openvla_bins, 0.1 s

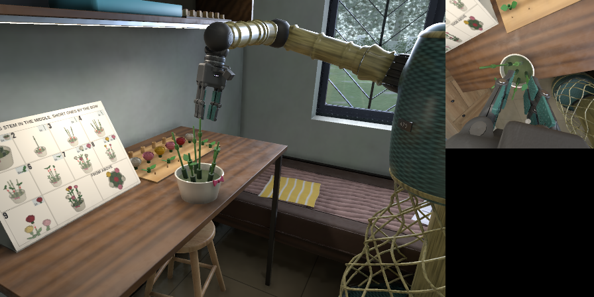R -52 -109 1013, -17 97 17, 88 7 48, 31. Camera 493, 2 -94 -34

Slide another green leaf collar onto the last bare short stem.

121 124 131 129 115 123 70
